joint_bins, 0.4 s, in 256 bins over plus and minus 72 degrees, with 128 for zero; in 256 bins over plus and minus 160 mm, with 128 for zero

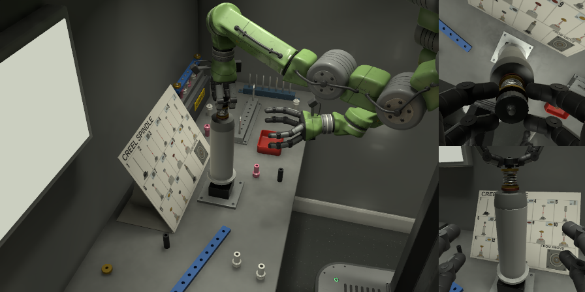R joints -40 -29 3 112 84 34 -9, 465 -40 1030, 98 18 -9, 18 -98 0, 112, tips 18 -64 146, 18 64 147, -18 64 147, -18 -64 146. L joints -22 34 49 26 126 140 -101, 607 -12 1112, 0 0 -100, 35 -94 0, 24, tips 19 20 130, 18 -20 130, -18 -21 130, -18 20 130. Torso joints 839. Base. Camera 415 1080 1812, 14 -78 -61, -98 -19 1

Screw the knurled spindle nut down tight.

128 128 128 128 128 128 128 226 128 128 128 128 128 128 128 128 128 128 128 128 128 130 115 144 120 139 199 46 128 128 128 128 128 128 128 129 128 128 127 129 128 128 128 128
